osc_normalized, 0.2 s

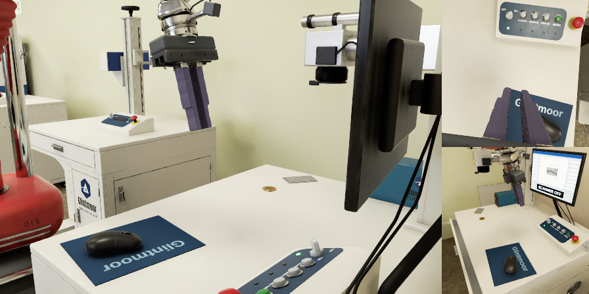R 606 302 264, 27 2 -96, 5 -100 -1, 17. Camera 1183 -173 393, -72 66 -23, 68 74 0

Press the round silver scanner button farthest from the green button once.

[0.282, -0.011, -0.100, -0.010, -0.073, 0.011, 1.00]
